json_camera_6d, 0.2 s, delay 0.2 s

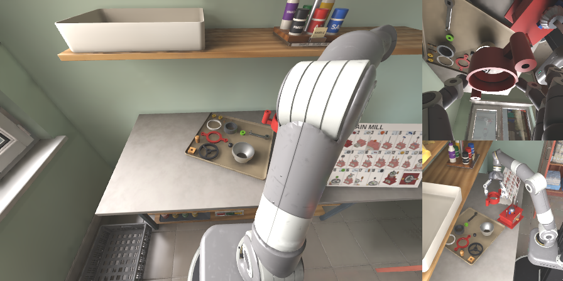R 306 -91 595, -49 61 62, 8 74 -66, 88, tips 0 -58 176, 30 100 175, 0 53 178, -30 100 175. Base. Camera 1503, 0 -68 -73
{"arm": {"position": [0.306, -0.091, 0.595], "rotation": [0.867, 0.277, 0.415, 0.079, 0.744, -0.663], "gripper": 0.088, "thumb": [0.000, -0.058, 0.176], "index": [0.030, 0.100, 0.175], "middle": [0.000, 0.053, 0.178], "ring": [-0.030, 0.100, 0.175]}, "base": [0.000, 0.000, 0.000]}

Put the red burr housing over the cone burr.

{"arm": {"position": [0.344, -0.062, 0.514], "rotation": [0.866, 0.285, 0.410, 0.079, 0.733, -0.676], "gripper": 0.073, "thumb": [0.000, -0.032, 0.173], "index": [0.030, 0.099, 0.175], "middle": [0.000, 0.013, 0.169], "ring": [-0.030, 0.100, 0.175]}, "base": [0.000, 0.000, 0.000]}
